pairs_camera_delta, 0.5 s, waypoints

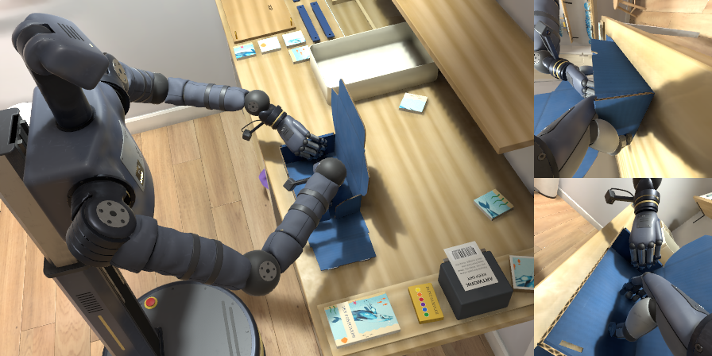R 161 37 1585, 22 62 75, -15 -74 66, 55, tips 17 11 125, 21 81 125, 4 82 125, -12 82 121, -27 84 109. L 145 -78 1678, 80 25 54, -24 -70 67, 8, tips 15 -32 124, 21 -56 124, 4 -54 125, -13 -54 121, -27 -55 109. Base. Camera 2030, -13 -65 -75

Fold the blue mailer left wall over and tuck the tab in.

R: position x=-37 y=+14 z=+2 rotation rx=-0.2 ry=-0.6 rz=-0.1 grip=-2 thumb thumb_x=+0 thumb_y=+1 thumb_z=+0 index index_x=+0 index_y=-3 index_z=+0 middle middle_x=+0 middle_y=+0 middle_z=+0 ring ring_x=+0 ring_y=+0 ring_z=+0 | L: position x=-40 y=+10 z=+2 rotation rx=-0.4 ry=+0.5 rz=+0.1 grip=-8 thumb thumb_x=+0 thumb_y=-7 thumb_z=-2 index index_x=+0 index_y=+0 index_z=+0 middle middle_x=+1 middle_y=+3 middle_z=-1 ring ring_x=+0 ring_y=+1 ring_z=+0 little little_x=+0 little_y=+0 little_z=+0 | base forward=+0 left=+0 turn_left=+0.0
